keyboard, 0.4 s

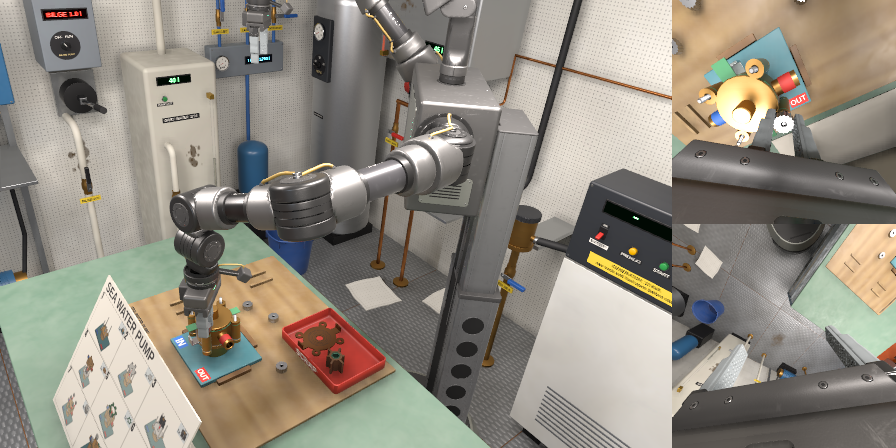R -197 366 1560, 0 100 0, -9 0 -100, 110. L -227 779 859, 0 100 -1, -6 -1 -100, 25. Base. Camera 909, 3 51 86, 100 -7 0

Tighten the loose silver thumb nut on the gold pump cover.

L> s1 e50 x24
